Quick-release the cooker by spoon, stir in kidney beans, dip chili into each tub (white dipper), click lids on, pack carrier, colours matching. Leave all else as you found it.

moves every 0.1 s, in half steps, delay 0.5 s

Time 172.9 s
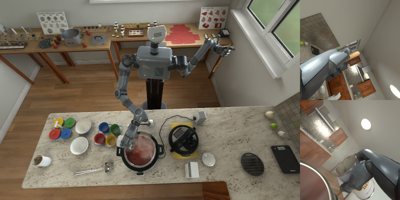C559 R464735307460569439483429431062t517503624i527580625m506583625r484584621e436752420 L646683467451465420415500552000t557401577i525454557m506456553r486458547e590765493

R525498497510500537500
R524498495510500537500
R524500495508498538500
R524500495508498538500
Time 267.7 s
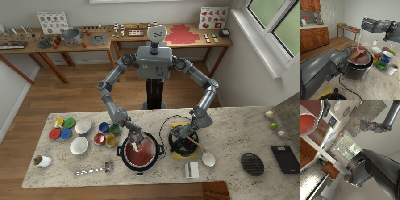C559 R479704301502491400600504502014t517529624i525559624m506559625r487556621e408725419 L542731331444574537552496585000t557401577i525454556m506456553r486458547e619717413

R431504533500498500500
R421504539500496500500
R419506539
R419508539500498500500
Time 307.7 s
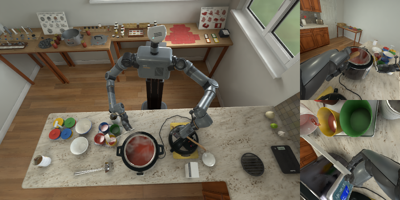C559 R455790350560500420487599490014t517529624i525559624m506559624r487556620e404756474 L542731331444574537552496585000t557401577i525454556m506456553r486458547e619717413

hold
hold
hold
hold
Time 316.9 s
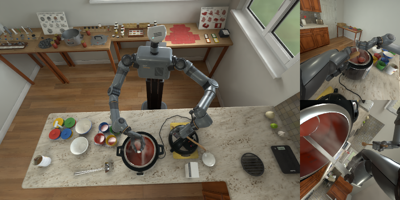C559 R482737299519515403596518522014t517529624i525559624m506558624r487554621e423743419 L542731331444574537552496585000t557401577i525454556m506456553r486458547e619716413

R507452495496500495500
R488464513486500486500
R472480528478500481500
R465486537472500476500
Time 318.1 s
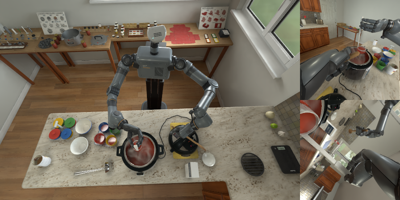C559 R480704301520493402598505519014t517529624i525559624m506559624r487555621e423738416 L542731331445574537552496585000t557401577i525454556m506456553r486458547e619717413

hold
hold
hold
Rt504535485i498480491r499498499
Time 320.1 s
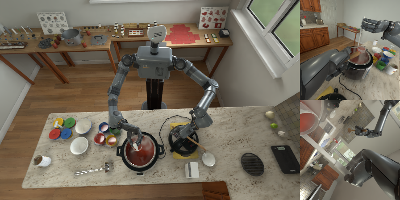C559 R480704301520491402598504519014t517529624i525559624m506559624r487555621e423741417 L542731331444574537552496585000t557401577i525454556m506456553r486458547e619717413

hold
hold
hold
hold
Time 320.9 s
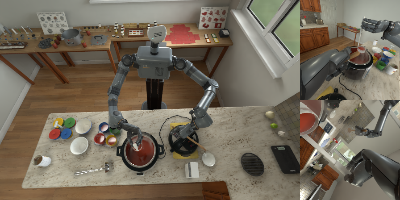C559 R480704301520491402598504519014t517529624i525559624m506559624r487555621e423741417 L542731331444574537552496585000t557401577i525454556m506456553r486458547e619717413

hold
hold
hold
hold
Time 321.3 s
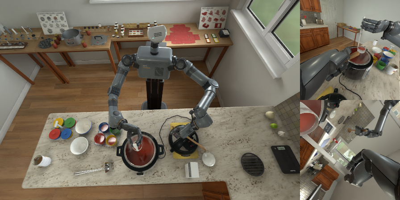C559 R480704301520491402598504519014t517529624i525559624m506559624r487555621e423741417 L542731331444574537552496585000t557401577i525454556m506456553r486458547e619717413

hold
hold
hold
R490498508
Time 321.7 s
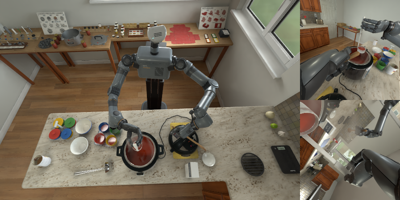C559 R480704301520491402598504519014t517529624i525559624m506559624r487555621e423741417 L542731331444574537552496585000t557401577i525454556m506456553r486458547e619717413

R477496517
R463496527499498498500
R451494536
R440494544500496500500
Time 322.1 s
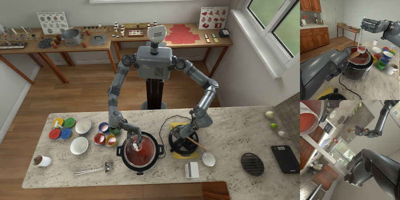C559 R480704301520491402598504519014t517529624i525559624m506559624r487555621e423741417 L542731331444574537552496585000t557401577i525454556m506456553r486458547e619717413

R430492552498494501500
R429498555498492501500e470518546
R429502555499492498500
R430512552499488498500
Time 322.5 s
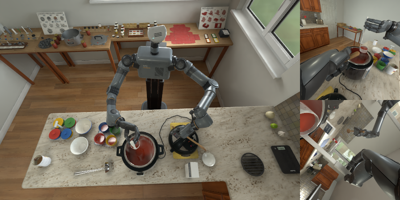C559 R474704305521491403598504520014t517529624i525559624m506559624r487555621e420742420 L542731331444574537552496585000t557401577i525454556m506456553r486458547e619717413

R434520551498484501500
R436532550500480500500
R437540549499478498500
R441548548499476498500
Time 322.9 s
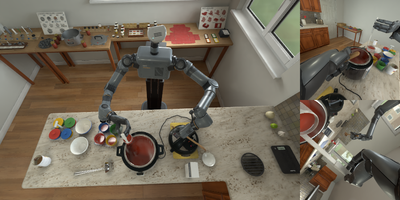C559 R460703316525490404597504525014t517529624i525559624m506559624r487555621e413745429 L542731331444574537552496585000t557401577i525454556m506456553r486458547e619717413

R444556545500476500500
R445560542498480501500
R447562541497484499500
R450566538499490498500
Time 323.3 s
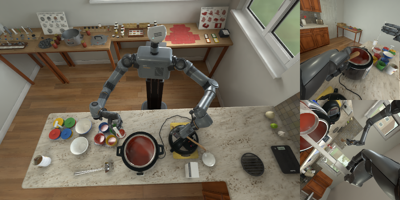C559 R446708328537489408593504536014t517529624i525559624m506559624r487555621e408748438 L542731331444574537552496585000t557401577i525454556m506456553r486458547e619717413

R454568537500494500500
R455570534500498500500e504516528
R457570533500502500500
R464564529
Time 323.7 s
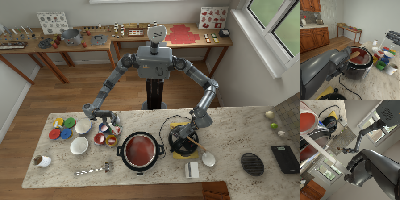C559 R435720337550488414586504550014t517529624i525559624m506559624r487555621e406749444 L542731331444574537552496585000t557401577i525454556m506456553r486458547e619717413

R468550523500502500500
R477538517
R485528512500502500500
R493512505
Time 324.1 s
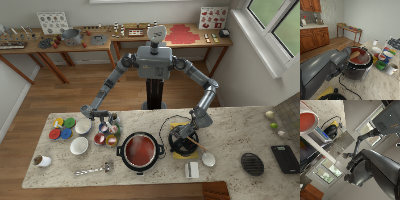C559 R425734345553487416585504553014t517529624i525559624m506559624r487555621e406752450 L542731331444574537552496585000t557401577i525454556m506456553r486458547e619717413

R499502503
hold
R500500500
hold
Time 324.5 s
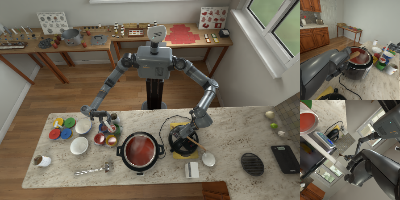C559 R418745350552487416585504552014t517529624i525559624m506559624r487555621e406754455 L542731331444574537552496585000t557401577i525454556m506456553r486458547e619716413

hold
hold
hold
R501498502
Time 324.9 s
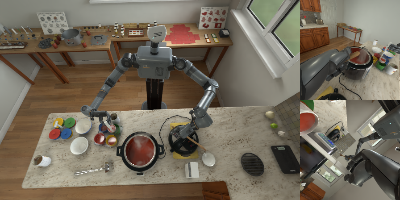C559 R418746350551487415586504551014t517529624i525559624m506559624r487555621e406755456 L542731331444574537552496585000t557401577i525454556m506456553r486458547e619716413

hold
hold
hold
hold
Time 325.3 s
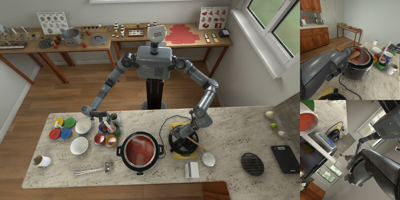C559 R418746350551487415586504551014t517529624i525559624m506559624r487555621e406755456 L542731331444574537552496585000t557401577i525454556m506456553r486458547e619716413

hold
hold
hold
hold
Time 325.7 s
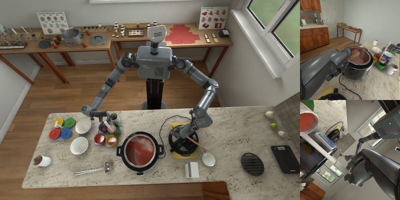C559 R418746350551487415586504551014t517529624i525559624m506559624r487555621e406755456 L542731331444574537552496585000t557401577i525454556m506456553r486458547e619716413

hold
hold
hold
hold
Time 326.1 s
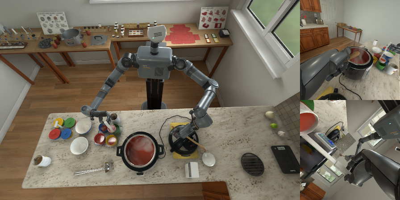C559 R418746350551487415586504551014t517529624i525559624m506559624r487555621e406755456 L542731331444574537552496585000t557401577i525454556m506456553r486458547e619716413

hold
hold
hold
hold
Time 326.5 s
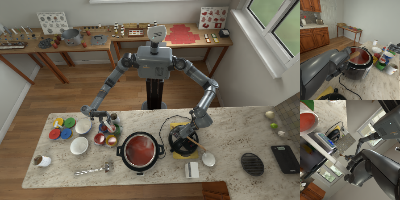C559 R418746350551487415586504551014t517529624i525559624m506559624r487555621e406755456 L542731331444574537552496585000t557401577i525454556m506456553r486458547e619716413

hold
hold
hold
hold
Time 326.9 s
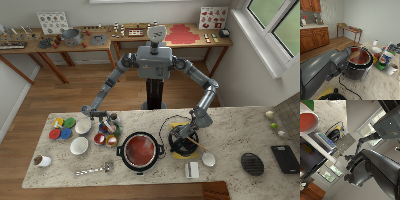C559 R418746350551487415586504551014t517529624i525559624m506559624r487555621e406755456 L542731331444574537552496585000t557401577i525454556m506456553r486458547e619716413

hold
hold
hold
hold
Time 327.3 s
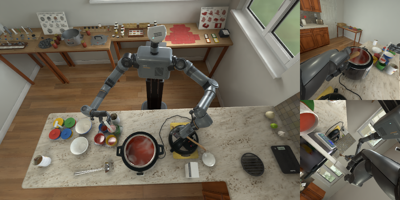C559 R418746350551487415586504551014t517529624i525559624m506559624r487555621e406755456 L542731331444574537552496585000t557401577i525454556m506456553r486458547e619716413

hold
hold
hold
hold
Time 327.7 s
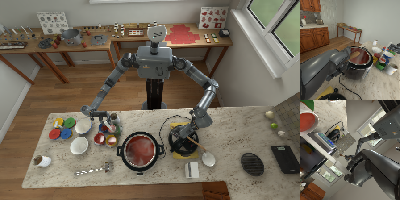C559 R418746350551487415586504551014t517529624i525559624m506559624r487555621e406755456 L542731331444574537552496585000t557401577i525454556m506456553r486458547e619716413

hold
hold
hold
hold
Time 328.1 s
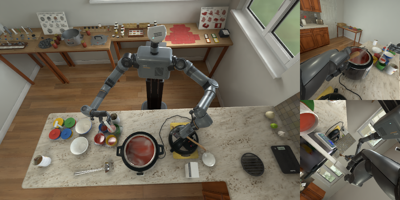C559 R418746350551487415586504551014t517529624i525559624m506559624r487555621e406755456 L542731331444574537552496585000t557401577i525454556m506456553r486458547e619716413

hold
hold
hold
hold
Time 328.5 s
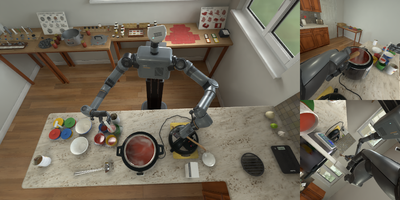C559 R418746350551487415586504551014t517529624i525559624m506559624r487555621e406755456 L542731331444574537552496585000t557401577i525454556m506456553r486458547e619716413

hold
hold
hold
Rt505535485r499498499
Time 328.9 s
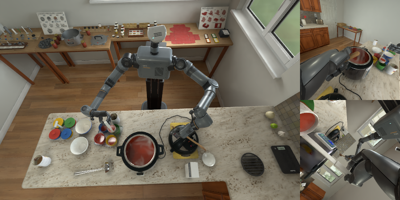C559 R418746350551487415586504551014t517529624i525559624m506559624r487555621e406755456 L542731331444574537552496585000t557401577i525454556m506456553r486458547e619716413

hold
hold
hold
Rr499499500
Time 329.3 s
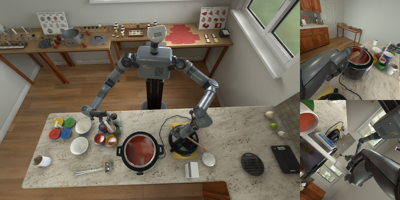C559 R418746350551487415586504551014t517529624i525559624m506559624r487555621e406755456 L542731331444574537552496585000t557401577i525454556m506456553r486458547e619716413

hold
hold
hold
hold
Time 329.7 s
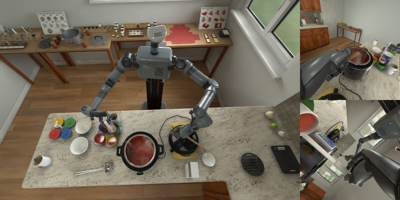C559 R418746350551487415586504551014t517529624i525559624m506558624r487555620e406755456 L542731331444574537552496585000t557401577i525454556m506456553r486458547e619716413

R518502513492500514500
R536506523483500528500
R543506529480500531500
R544506531480500531500
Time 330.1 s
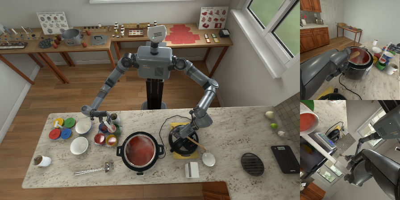C559 R418746350551487415586504551014t517529624i525559624m506559624r487555620e406755456 L542731331444574537552496585000t557401577i525454556m506456553r486458547e619716413

R543508529480500533500
R542510527480500533500
R542512527480498533500
R540518526480498533500
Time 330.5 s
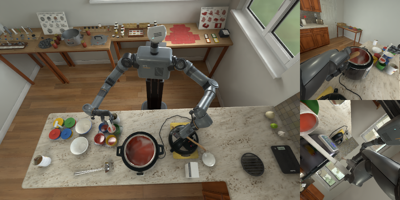C559 R423747353553487416584519550014t517529624i525559624m506559624r487555620e406756460 L542732331444574537552496585000t557401577i525454556m506456553r486458547e619716413

R540524526480500531500e508508538
R537528524480500531500e512510538
R537532524480500533500
R536534523480500533500
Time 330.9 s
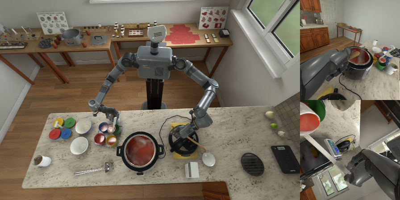C559 R432749359556488418577545545014t517529624i525559624m506558624r487554620e406757469 L542731331444574537552496585000t557401577i525454556m506456553r486458547e619716413

R536536523482500532500
R534536523482498532500
R531538520480498533500
R529542519480500533500
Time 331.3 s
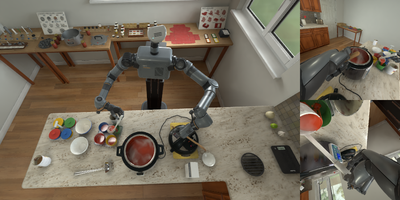C559 R441755364559489420563568537013t518529624i525560624m506558624r487554620e407758478 L542731331444574537552496585000t557401577i525454556m506456553r486458547e619717413

R523546517480500533500
R520548514480500533500
R519550512480500533500
R517550511482500532500
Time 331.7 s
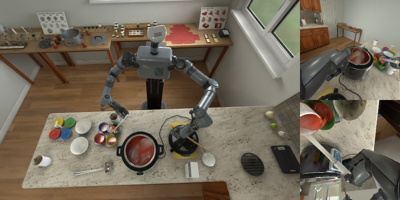C559 R449763369561492421544586526013t518529624i525560624m506558624r487554620e409758486 L542731331444574537552496585000t557401577i525454556m506456553r486458547e619717413

R517550511482500532500e519504527
R518552513480500533500
R518552513480500533500t503535485r499500500
R515548511482500530500
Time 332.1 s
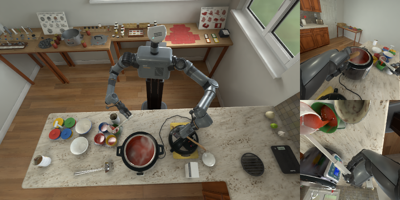C559 R454773372563495422522597512013t518529624i525560624m506558624r487554620e411758493 L542731331444574537552496585000t557401577i525454556m506456553r486458547e619717413

R509528507490500519500
R503510503
hold
R500500500500500500500
